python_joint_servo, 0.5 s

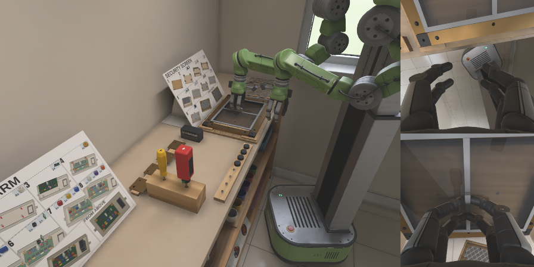R joints -11 -20 60 68 49 -133 -6, 467 -121 52, 5 1 -100, 40 92 3, 3, tips 18 -8 145, 18 11 145, -18 4 145, -18 -6 145. L joints -36 -56 86 78 128 138 -141, 304 34 94, 0 0 -100, -57 -82 0, 55, tips 18 35 146, 18 -35 146, -18 -35 146, -18 36 146. Torso joints 782. Base. Camera 599 1033 676, 4 -83 -56, -100 -3 -3
right.servo_j([-0.195, -0.345, 1.048, 1.178, 0.854, -2.317, -0.111])
right.gripper.move(0.003)
right.move_thumb(0.018, -0.008, 0.145)
right.move_index(0.018, 0.011, 0.145)
right.move_middle(-0.018, 0.004, 0.145)
right.move_ring(-0.018, -0.006, 0.145)
left.servo_j([-0.637, -0.985, 1.505, 1.359, 2.229, 2.403, -2.453])
left.gripper.move(0.055)
left.move_thumb(0.018, 0.035, 0.146)
left.move_index(0.018, -0.035, 0.146)
left.move_middle(-0.018, -0.035, 0.146)
left.move_ring(-0.018, 0.036, 0.146)
torso.move(0.782)
base.move(0.000, 0.000, 0.000)

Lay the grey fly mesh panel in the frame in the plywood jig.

right.servo_j([-0.199, -0.319, 1.035, 1.135, 0.854, -2.323, -0.101])
right.gripper.move(0.000)
right.move_thumb(0.018, 0.016, 0.131)
right.move_index(0.018, -0.024, 0.123)
right.move_middle(-0.018, -0.030, 0.122)
right.move_ring(-0.018, 0.028, 0.122)
left.servo_j([-0.638, -0.988, 1.505, 1.362, 2.229, 2.403, -2.451])
left.move_index(0.018, -0.036, 0.146)
left.move_middle(-0.018, -0.036, 0.146)
